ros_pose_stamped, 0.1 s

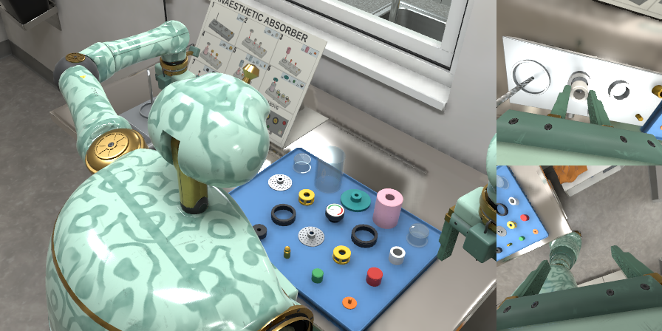R 331 -279 361, 0 0 -100, -5 -100 0, 110. L 378 636 93, -2 -1 -100, 15 -99 0, 31. Base. Camera -208 -497 993, 44 61 -66, 81 -58 0
right_pose: {position: {x: 0.3309, y: -0.2792, z: 0.3613}, orientation: {x: 1.000, y: -0.024, z: 0.000, w: 0.001}}
right_gripper: {position: 0.1100}
left_pose: {position: {x: 0.3779, y: 0.6361, z: 0.0928}, orientation: {x: 0.997, y: 0.075, z: -0.008, w: 0.002}}
left_gripper: {position: 0.0310}
base: {forward: 0.0000, left: 0.0000, turn_left: 0.000}

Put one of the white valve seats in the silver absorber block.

right_pose: {position: {x: 0.3310, y: -0.2793, z: 0.3613}, orientation: {x: 1.000, y: -0.024, z: 0.000, w: 0.001}}
left_pose: {position: {x: 0.3796, y: 0.6365, z: 0.0913}, orientation: {x: 0.997, y: 0.075, z: -0.008, w: 0.002}}
left_gripper: {position: 0.0188}
